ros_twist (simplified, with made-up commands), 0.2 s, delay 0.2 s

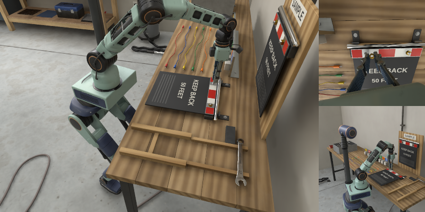R 513 272 87, 1 -2 -100, 45 -89 2, 16. Base. Camera 696 -689 750, -35 65 -67, 89 46 -1

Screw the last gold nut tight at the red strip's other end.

twist: {linear: {x: -0.017, y: 0.029, z: -0.016}, angular: {x: 0.00, y: 0.00, z: 0.39}}
gripper: {position: 0.009}
cmd_vel: {linear: {x: 0.000, y: 0.000}, angular: {z: 0.00}}
